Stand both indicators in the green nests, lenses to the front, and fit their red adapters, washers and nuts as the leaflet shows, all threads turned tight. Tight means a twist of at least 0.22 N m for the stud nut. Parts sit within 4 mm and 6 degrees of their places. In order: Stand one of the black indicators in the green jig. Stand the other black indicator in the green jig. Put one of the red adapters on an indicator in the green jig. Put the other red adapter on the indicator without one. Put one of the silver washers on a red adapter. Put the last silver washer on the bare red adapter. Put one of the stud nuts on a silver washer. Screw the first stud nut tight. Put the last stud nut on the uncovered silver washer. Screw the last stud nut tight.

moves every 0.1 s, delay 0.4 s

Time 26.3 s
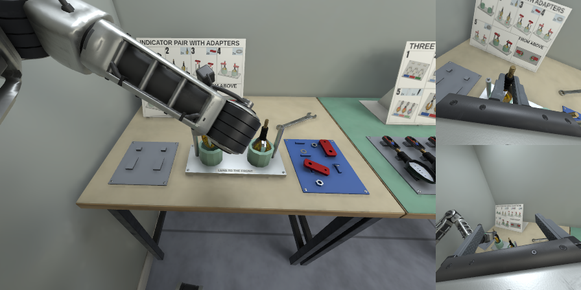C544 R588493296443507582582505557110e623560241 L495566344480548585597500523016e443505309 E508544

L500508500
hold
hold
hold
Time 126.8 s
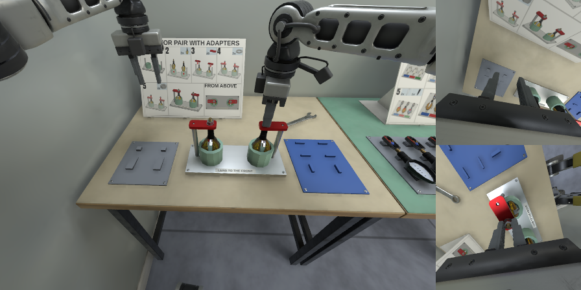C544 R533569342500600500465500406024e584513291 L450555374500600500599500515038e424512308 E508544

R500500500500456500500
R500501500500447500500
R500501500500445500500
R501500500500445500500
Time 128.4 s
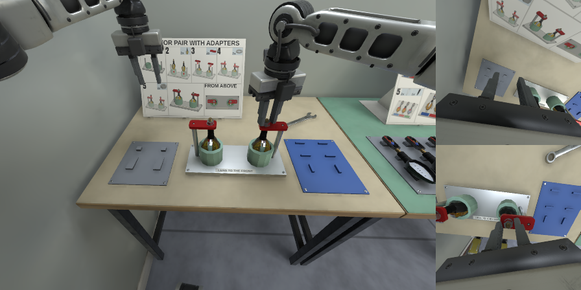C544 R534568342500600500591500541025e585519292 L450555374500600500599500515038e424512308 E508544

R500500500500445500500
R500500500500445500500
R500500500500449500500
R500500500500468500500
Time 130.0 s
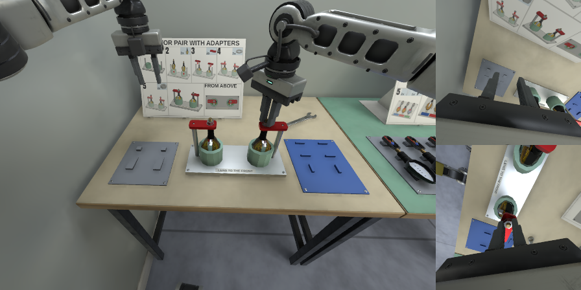C544 R533568342500600500446500584016e585522292 L450555374500600500599500515038e424512308 E508544

R500500500500555500500
R500500500500555500500
R500500500501555500500
R500500501501555500500
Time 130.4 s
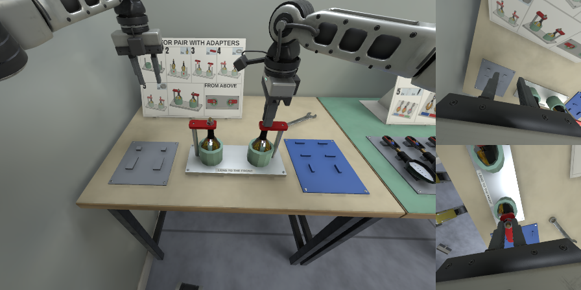C544 R534568342500600500517500599016e585519292 L450555374500600500599500515038e424512308 E508544

R500500501500555500500
R500500501500555500500
R500500500500555499500
R500500500500555499500
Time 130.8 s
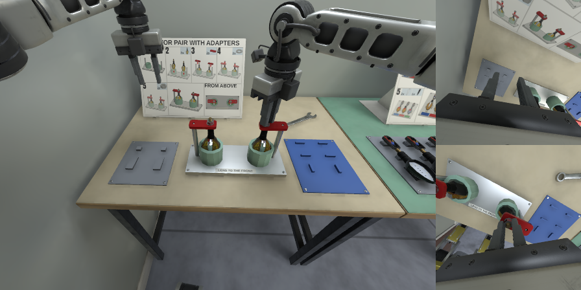C544 R534568342500600500584500554016e585519292 L450555374500600500599500515038e424512308 E508544

R500500500500555500500
R501500500500555500500
R501500500500555499500
R500500500500555499500e498491499
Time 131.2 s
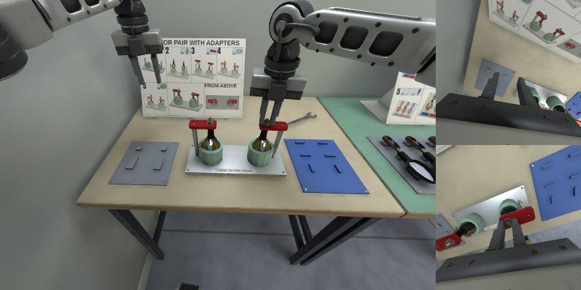C544 R533568342500600499596500473016e585518291 L450555374500600500599500515038e424512308 E508544

R500500500500555499500
R501500500500554500500
R501499500500554500500
R501499500500543500510
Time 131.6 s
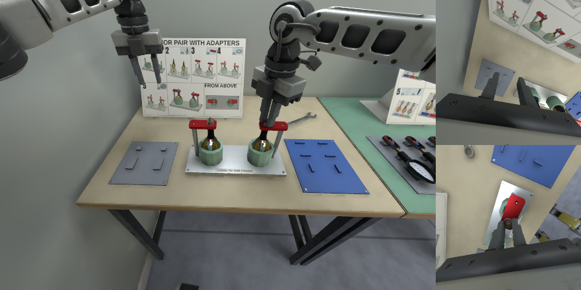C544 R533568342499600500553500415016e585516291 L450555374500600500599500515038e424512308 E508544

R500500500500521499509
R500500500
hold
R500500500500487500500
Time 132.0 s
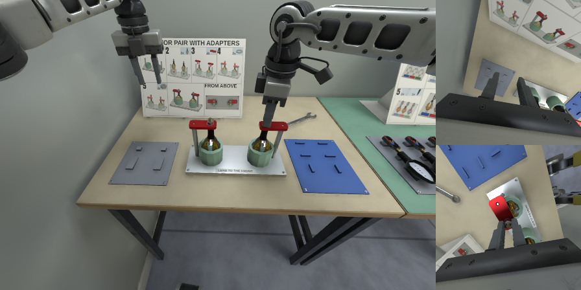C544 R533569342499600500466500406016e585513290 L450556374500600500599500515038e424512308 E508544

R500500500500466500500
R500500500499452500500
R500500500500448500500
R500500500500447500500
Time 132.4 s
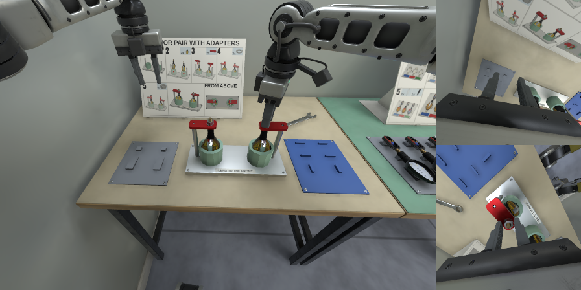C544 R534568342500600500458500409025e584513291 L450556374500600500599500515038e424512308 E508544

R500500500500447500500
R499500500500447500500
R500500500500446500500
R500500500500446500500
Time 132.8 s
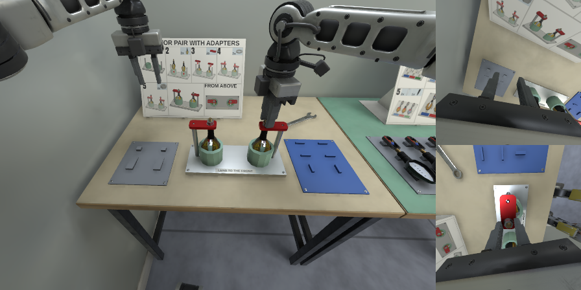C544 R534568342500600500528500404025e585515291 L450556374500600500599500515038e424512308 E508544

R500500500500447500500
R500501500500447500500
R500500500500447500500
R500500500500447500500
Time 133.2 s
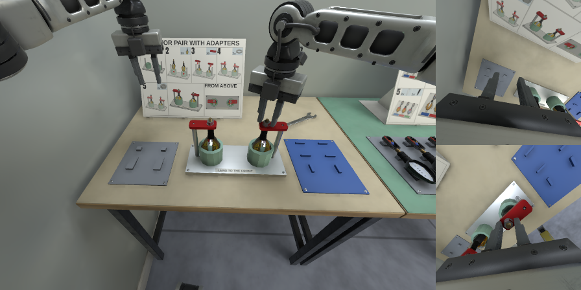C544 R534568342500600500589500455025e585517291 L450555374500600500599500515038e424512308 E508544

R500500500500447500500
R500500500500447500500
R500500500500447500500
R500500500500447500500
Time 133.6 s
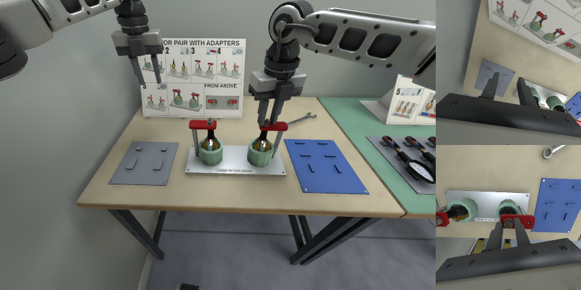C544 R534568342500600500594500533025e585519292 L450555374500600500599500515038e424512308 E508544

R500500500500447500500
R500500500500447500500
R500500500500447500500
R500501500500455500500
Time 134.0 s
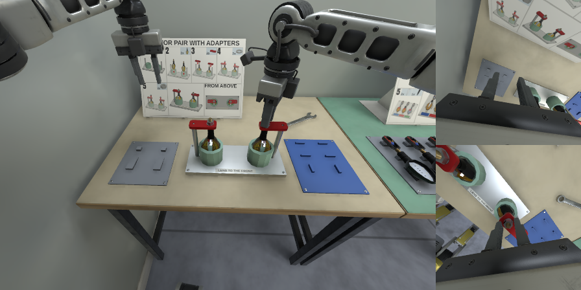C544 R534569342500600500541500591025e585520292 L450555374500600500599500515038e424512308 E508544

R500502500500469500500
R500501500500483500500
hold
R500500500500499500500
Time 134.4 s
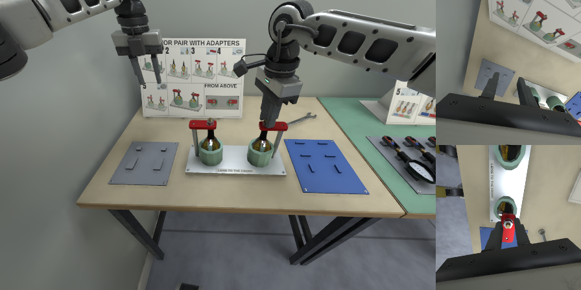C544 R534568342500600500464500593025e585521292 L450555374500600500599500515038e424512308 E508544

hold
hold
R500500500500500500475
hold
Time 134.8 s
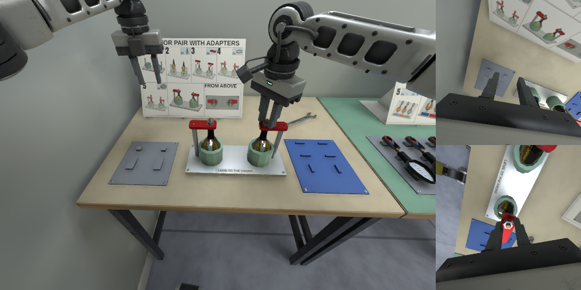C544 R534569342500600500444500583025e585522292 L450555374500600500599500515038e424512308 E508544

hold
hold
R500500500500513500500e500495499
R500500500500535500500
R500500500500550500500
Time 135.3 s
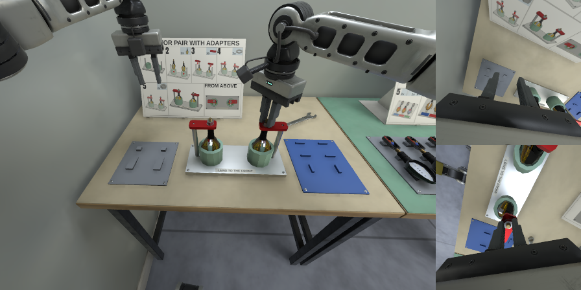C544 R534569342500600500444500583016e585522292 L450555374500600500599500515038e424512308 E508544

R500500500500554500500
R500500500500554500500
R500500500500555500500
R500500500500555500500
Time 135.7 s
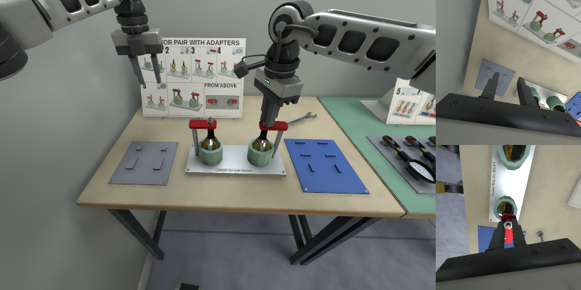C544 R534569342500600500475500597016e585520292 L450555374500600500599500515038e424512308 E508544

R500500500500555500500
R500500500501555500500
R500500500501555500500
R500500500500555500500
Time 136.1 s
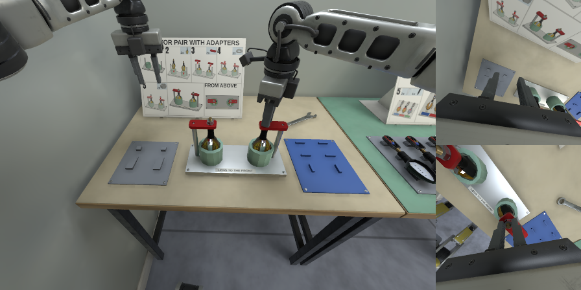C544 R534569342500600499555500583016e585519292 L450555374500600500599500515038e424512308 E508544

R500499501500555500500
R500499501500555500500
R500499500500555500500e500493499
R500500500500555500500
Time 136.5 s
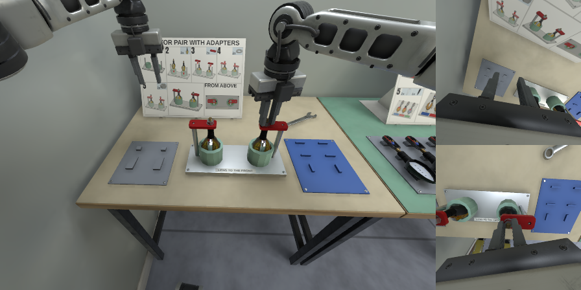C544 R533569342500600500599500515016e585519292 L450555374500600500599500515038e424512308 E508544

R501500500500555499500
R501500500500555499500
R500500500500555500500
R501500500500555500500
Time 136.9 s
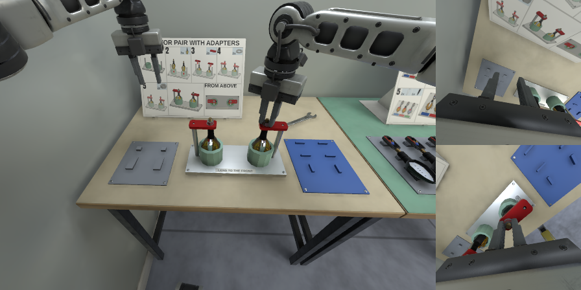C544 R533569342499600500577500436016e585517291 L450555374500600500599500515038e424513308 E508544

R501500500500554499500
R500500500500542499510
R500499500500520500509
R500499500500505500500
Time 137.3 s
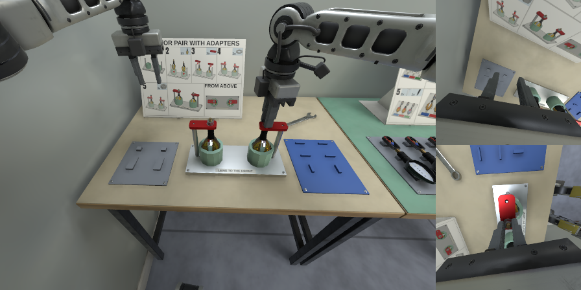C544 R533569342499600500514500401016e585516291 L450556374500600500599500515038e424512308 E508544

R500500500
R500500500500487500500
R500500500500465500500
R500500500500450500500
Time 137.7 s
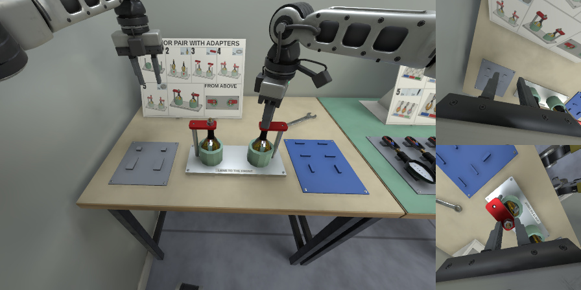C544 R534569342499600500456500410026e585514291 L450556374500600500599500515038e424512308 E508544

R500501500500446499500
R500501500500445500500
R500500500500445500500
R500500500500445500500
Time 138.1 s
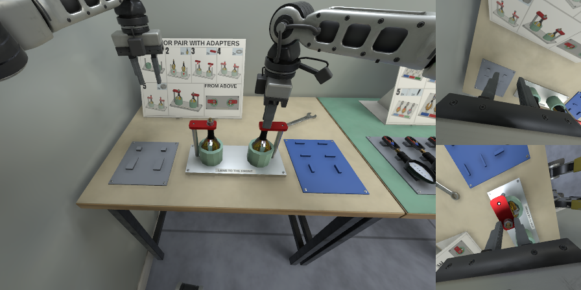C544 R533569342500600500490500401025e585515291 L450556374500600500599500515038e424512308 E508544

R500500500500445500500
R500500500500445500500
R500500500500445500500
R500500500500445500500
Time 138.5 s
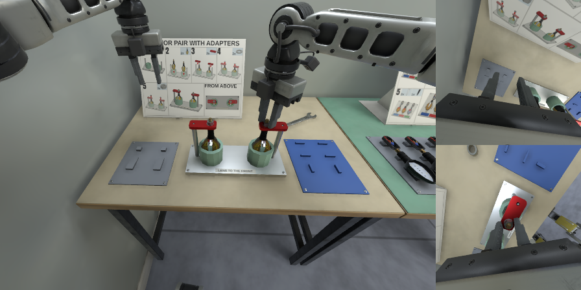C544 R534569342500600500567500426025e585517291 L450556374500600500599500515038e424512308 E508544

R500500500500445500500e499498500
R500500500500445500500
R500500500500446500500
R500500500500446500500
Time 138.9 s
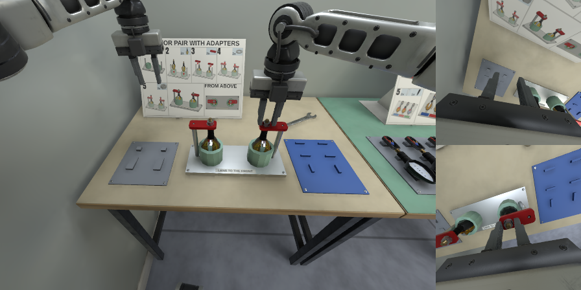C544 R534569342500600499600500500025e585519292 L450556374500600500599500515038e424512308 E508544

R500500500500445500500
R500500500500445501500
R500500500500445501500
R500500500500445500500
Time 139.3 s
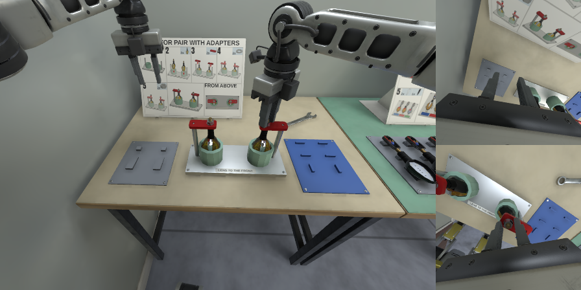C544 R534569342500600500567500574025e585519292 L450555374500600500599500515038e424512308 E508544

R500500500500445500500
R500500500500458500500
R500500500500480500500
hold
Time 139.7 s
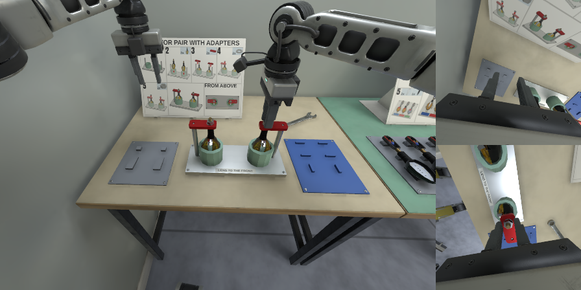C544 R534569342500600500490500599025e585520292 L450555374500600500599500515038e424512308 E508544

hold
R500500500500500500475
hold
hold
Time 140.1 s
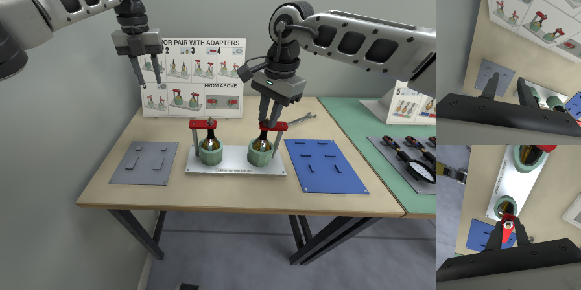C544 R534569342500600500444500583025e585521292 L450555374500600500599500515038e424512308 E508544

hold
R500500500500504500500
R500500500500521500500
R500500500500539500500
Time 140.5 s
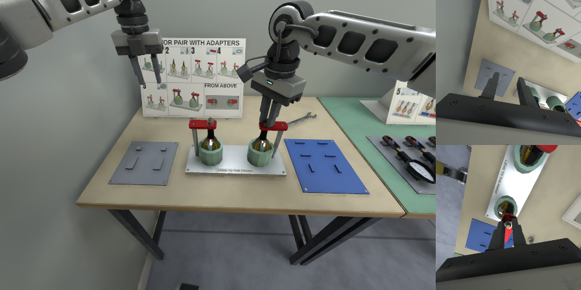C544 R533569342500600500443500582016e585521292 L450555374500600500599500515038e424512308 E508544

R500500500500548500500
R500500500500549500500
R500500500500549500500
R500500500500549500500
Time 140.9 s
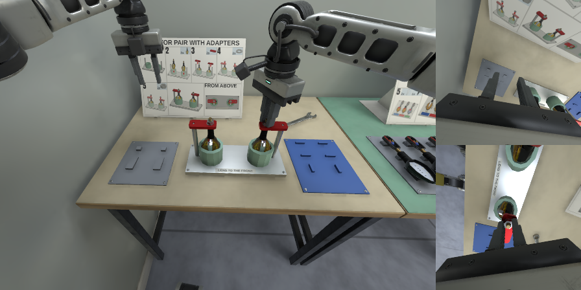C544 R533569342500600500463500593016e585521292 L450555374500600500599500515038e424512308 E508544

R500500500500549500500e500493499
R500500500500549500500
R500500500500549499500
R500500500500549499500
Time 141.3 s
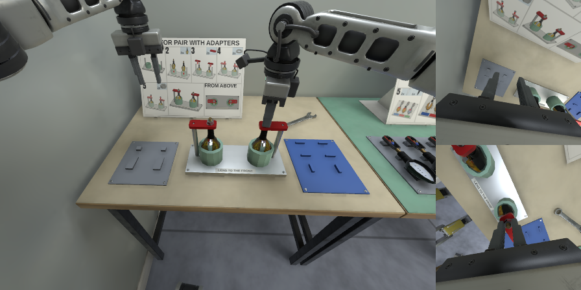C544 R533569342500600500536500593016e585521292 L450555374500600500599500515038e424512308 E508544

R501500500500549500500
R501500500500549500500
R500500500500550500500
R500500500500550499500
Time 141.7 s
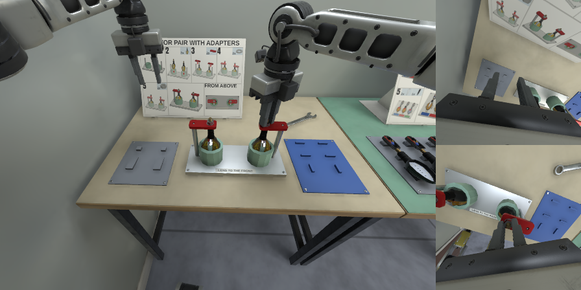C544 R533569342500600500585500552016e585519292 L450555374500600500599500515038e424512308 E508544

R500500500500549499500
R501500500500549500500
R501500500500549500500
R500500500500546500500
